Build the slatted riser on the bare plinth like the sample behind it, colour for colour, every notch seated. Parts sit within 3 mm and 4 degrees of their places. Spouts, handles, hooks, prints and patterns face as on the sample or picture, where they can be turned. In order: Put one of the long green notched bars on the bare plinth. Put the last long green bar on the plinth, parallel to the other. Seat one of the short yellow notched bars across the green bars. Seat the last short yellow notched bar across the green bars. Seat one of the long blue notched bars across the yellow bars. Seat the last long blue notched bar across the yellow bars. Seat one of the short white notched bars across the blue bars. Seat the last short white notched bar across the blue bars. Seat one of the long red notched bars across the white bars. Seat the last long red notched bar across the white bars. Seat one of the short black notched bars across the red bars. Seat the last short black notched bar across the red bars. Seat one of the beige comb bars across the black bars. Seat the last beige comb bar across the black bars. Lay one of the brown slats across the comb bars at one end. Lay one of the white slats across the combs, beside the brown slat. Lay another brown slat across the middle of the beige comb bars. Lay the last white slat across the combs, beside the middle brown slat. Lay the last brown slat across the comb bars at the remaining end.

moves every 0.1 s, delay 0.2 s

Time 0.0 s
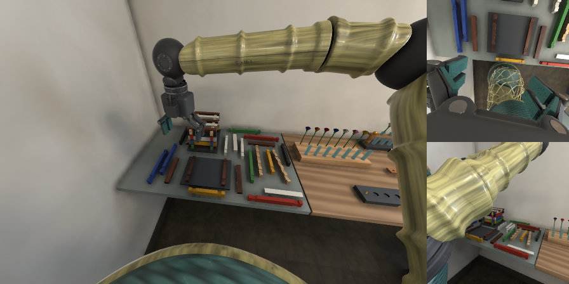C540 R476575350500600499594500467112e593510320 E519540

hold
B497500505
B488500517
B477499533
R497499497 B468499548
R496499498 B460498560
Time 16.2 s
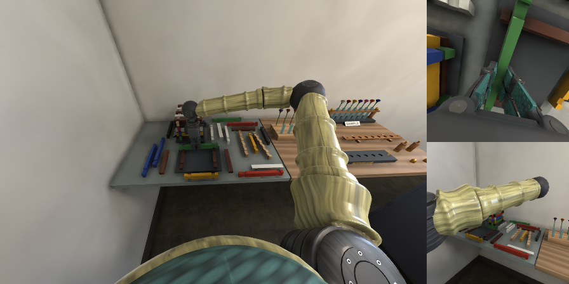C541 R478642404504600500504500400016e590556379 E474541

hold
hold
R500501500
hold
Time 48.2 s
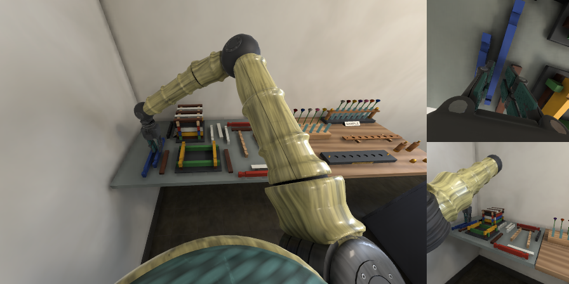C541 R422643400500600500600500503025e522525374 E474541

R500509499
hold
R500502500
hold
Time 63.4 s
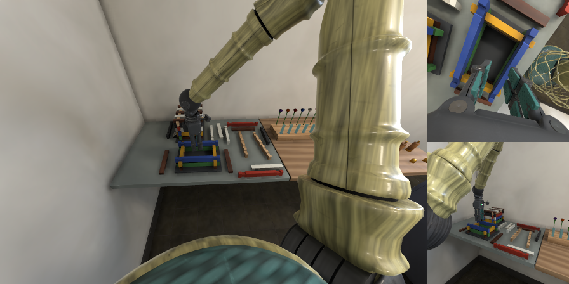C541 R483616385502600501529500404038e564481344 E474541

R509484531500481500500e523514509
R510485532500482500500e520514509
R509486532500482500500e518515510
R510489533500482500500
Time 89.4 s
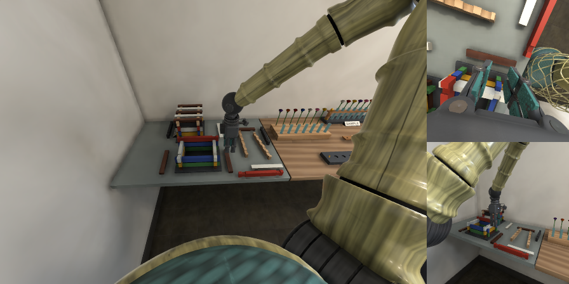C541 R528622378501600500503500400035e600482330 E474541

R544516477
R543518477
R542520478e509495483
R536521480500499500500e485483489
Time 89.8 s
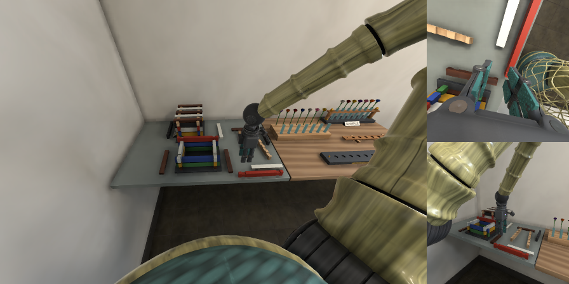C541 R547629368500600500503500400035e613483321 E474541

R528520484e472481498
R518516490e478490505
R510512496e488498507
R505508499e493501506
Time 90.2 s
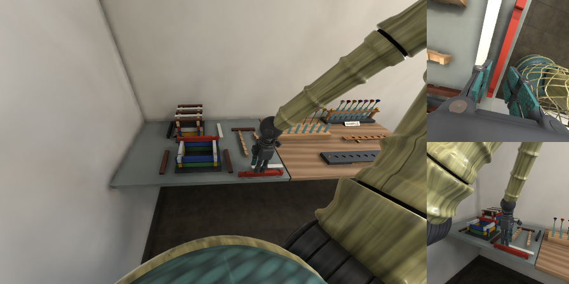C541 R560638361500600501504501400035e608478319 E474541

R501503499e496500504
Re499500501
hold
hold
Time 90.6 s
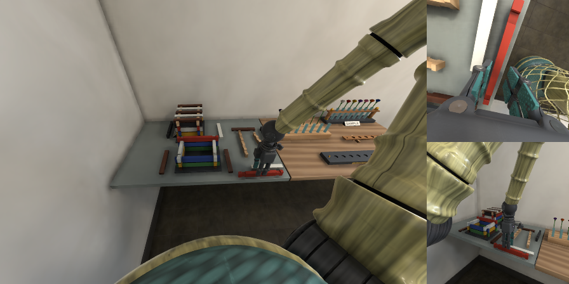C541 R561640360500600500504500400035e606478320 E474541

R500510501499501500500
R500519501e485506522
R500521501e481506523
R499515500500500500474
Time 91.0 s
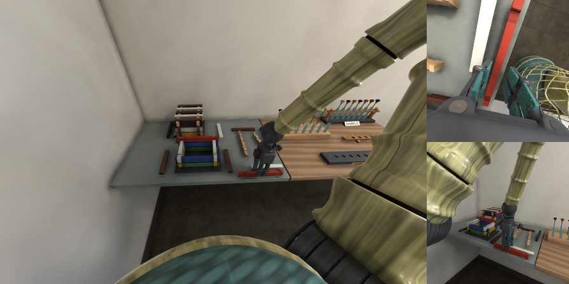C541 R560644361500600500503500400035e603480325 E474541

R499508499
hold
R500501500
hold
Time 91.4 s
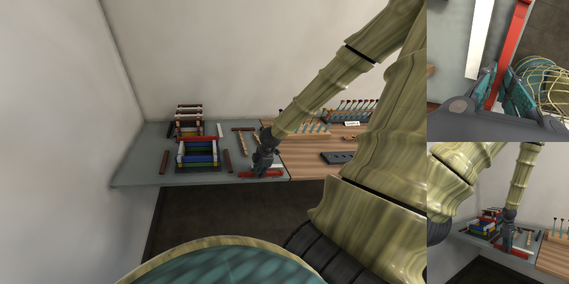C541 R560648361500600500503500400016e599481330 E474541

hold
R500486500
R499471501
R491461501
R481458502e500481470
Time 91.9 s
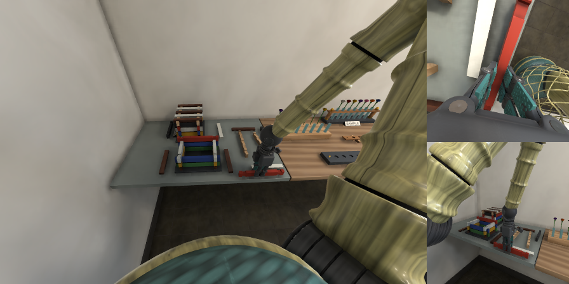C541 R560642361500600500503500400016e604479323 E474541

R470460505e477475479
R460464506e473480488
R454470507500500500500
R451475508
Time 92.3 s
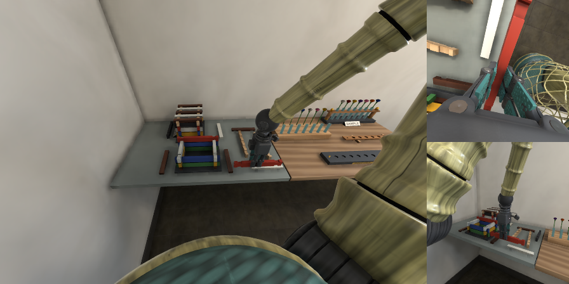C541 R549625363500600500503500400016e599470314 E474541

R448480509
R446483509e471496513
R445486509e465496514
R444489509
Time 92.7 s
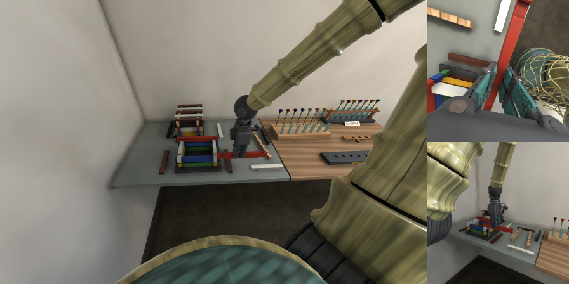C541 R526616367501600500503500400016e587468317 E474541

R444492509
R444495509e472507524
R444499509e472511528
R445504510500501501500e464511526
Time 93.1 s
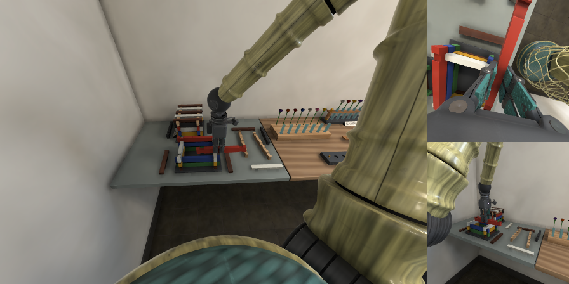C541 R502612371501600500503500400016e572468325 E474541

R452511509
R462517506
R477517503
R490514502
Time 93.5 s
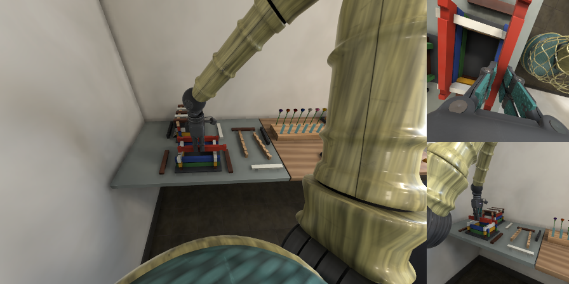C541 R482616374501600499503499400016e556472335 E474541

R497508501
hold
R500501500
hold
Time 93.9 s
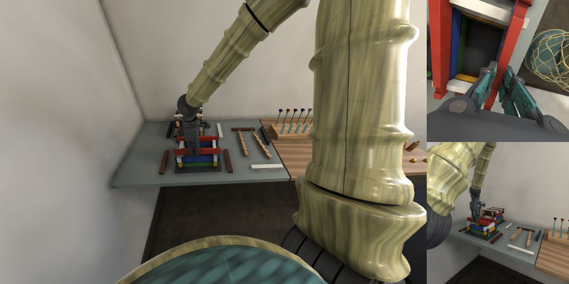C541 R479620375500600500502500400016e552474337 E474541

hold
hold
R500501500
R499504500
R499507500
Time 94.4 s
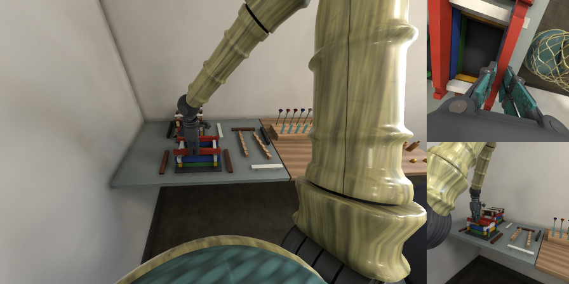C541 R479620375500600500502500400016e552474338 E474541

R499508499
R500508499e493501502
R500508500e493501502
R500505500
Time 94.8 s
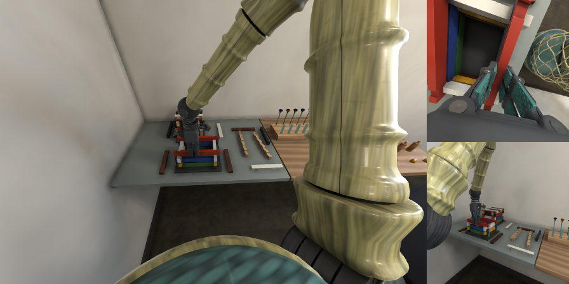C541 R479624375500600500502500400016e550476339 E474541

hold
hold
hold
R500501499500500500512
hold
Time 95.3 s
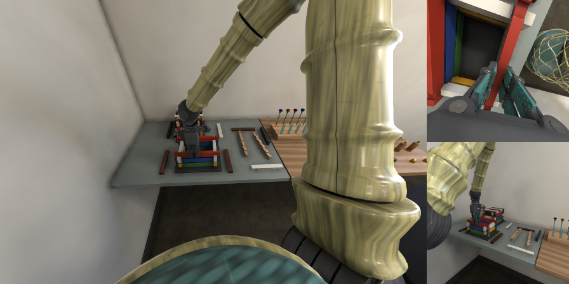C541 R479625375500600500502500400016e549476340 E474541

hold
hold
R499493501
R498483503
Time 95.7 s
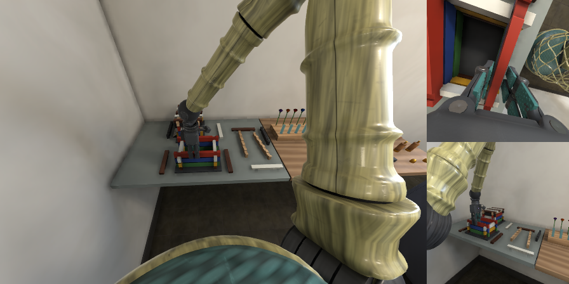C541 R479625375500600500502500400028e549476340 E474541

R493476510500496500500
R486474522500490500500e512505505
R480477531500485500500e507511513
R477481535500483500500e504516518
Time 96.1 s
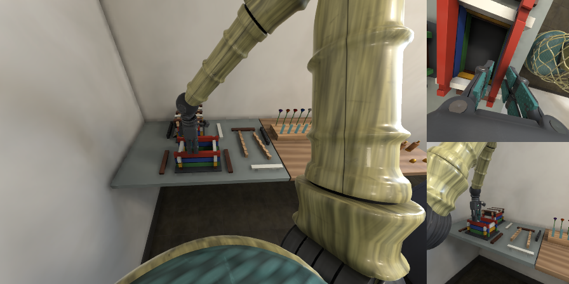C541 R476617380500600500509500400028e553476340 E474541

R477485535500482500500e500518521
R477486535500481500500e498519521
R477488536501481500500e495520521
R476489536501482500500e492521521
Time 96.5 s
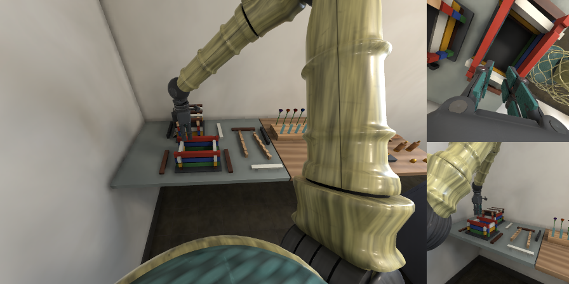C541 R467609395500600499536499407028e554484348 E474541

R476491536500482501500e489521520
R476492536500482501500
R476494537501482500500
R475494538501481500500
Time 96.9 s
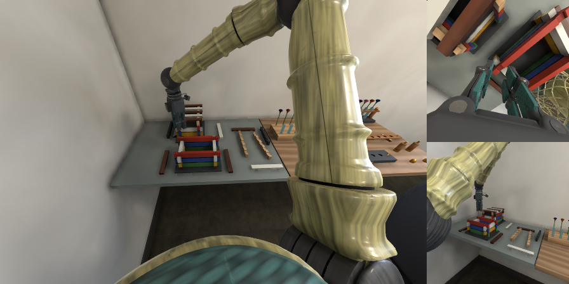C541 R456605411500600499560499420028e550493357 E474541

R475496537501481500500e479525517
R476498537501482501500e477525516
R476500537501482501500e475527516
R476503538501481500500e473529516
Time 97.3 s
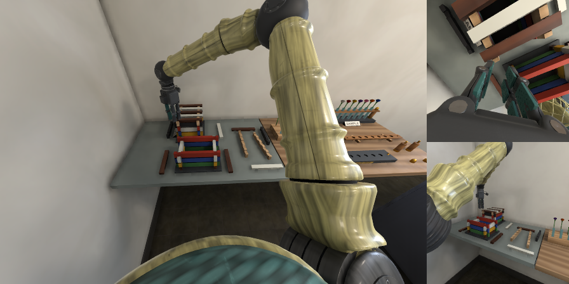C541 R446603427500600499580499440028e541504365 E474541

R475506537501481500500e470532515
R475509536501482500500e469534514
R477513535501482500500e467536512
R478518534501481501500e466538511
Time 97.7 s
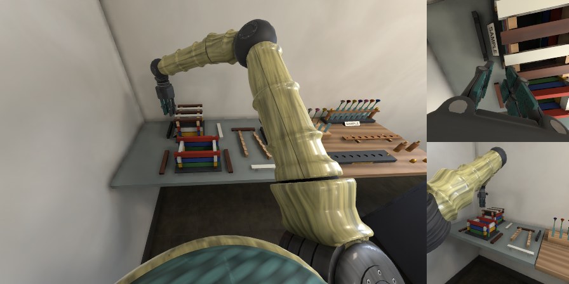C541 R436605443500600499593499464028e528519372 E474541

R480526530501481501500
R483533525501481500500
R488540517501484500500
R493547509501489500500
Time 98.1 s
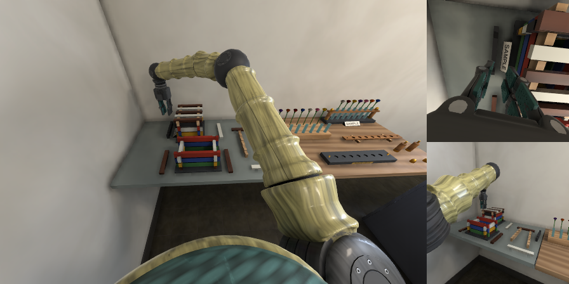C541 R428615456500600499600500492028e514536376 E474541

R498547504501494500500
R499541500
R499529499e498510501
R499518499
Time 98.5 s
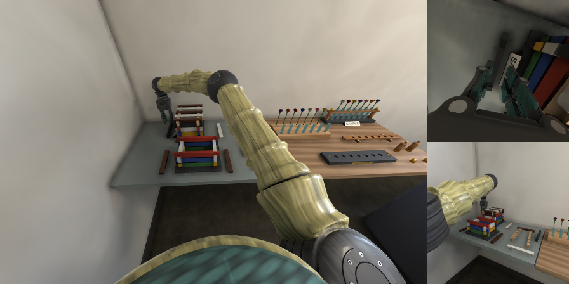C541 R426635459501600499600499504028e511549379 E474541

R500509499
hold
hold
hold
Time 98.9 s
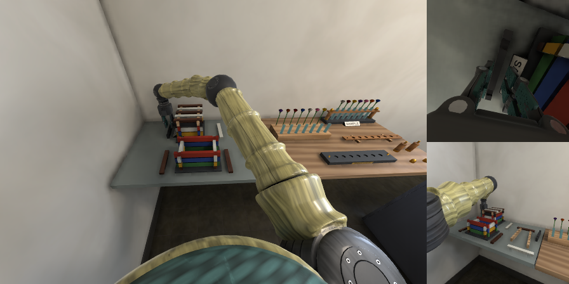C541 R426640459500600500600500503028e510551379 E474541

hold
R497510500
R496520500
R497523500500499500500
R499516501501499500481
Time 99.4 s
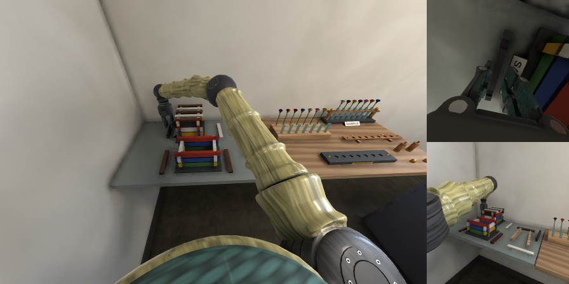C541 R425643459500600500600500503028e509554379 E474541

R500509500
hold
R500501500
hold
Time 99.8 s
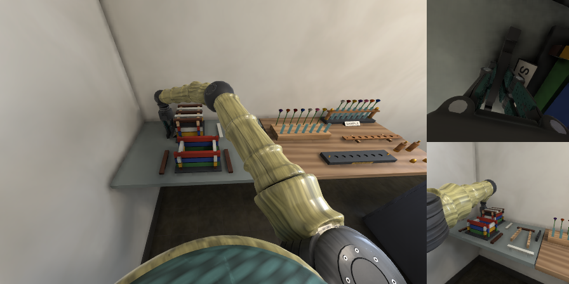C541 R424649459500600500600500504015e508557380 E474541

hold
R500487500
R500472499
R501455498
R502448494e508468495
